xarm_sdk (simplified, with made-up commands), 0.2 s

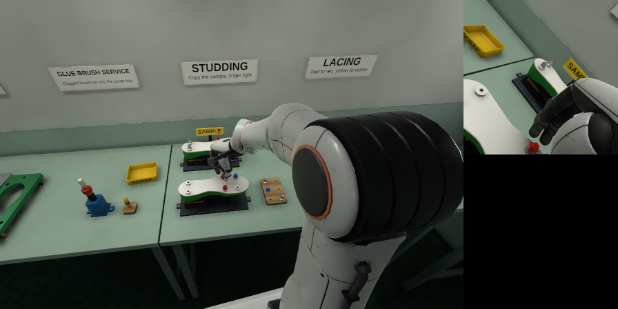R 595 41 148, 0 -1 -100, 96 27 0, 22, tips 22 45 177, 34 88 178, 9 88 178, -14 57 94, -30 56 84. Base. Camera 23 138 761, 73 -17 -67, -22 -97 0
arm.set_servo_cartesian([594.9, 41.3, 148.1, -179.8, 0.4, 105.6])
arm.set_gripper_position(139)
arm.move_thumb(21.5, 44.7, 176.8)
arm.move_index(33.6, 88.2, 178.2)
arm.move_middle(9.2, 88.4, 178.4)
arm.move_ring(-14.1, 56.7, 94.1)
arm.move_little(-30.1, 55.8, 84.5)
base.move(0.0, 0.0, 0.0)

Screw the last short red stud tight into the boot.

arm.set_servo_cartesian([595.3, 41.3, 148.7, -179.7, 0.4, 115.4])
arm.set_gripper_position(140)
arm.move_thumb(21.7, 44.8, 176.9)
arm.move_index(34.0, 87.8, 178.2)
arm.move_middle(9.2, 88.0, 178.4)
arm.move_ring(-14.2, 56.7, 94.1)
arm.move_little(-30.4, 56.0, 84.0)
base.move(-0.1, -0.1, 0.0)
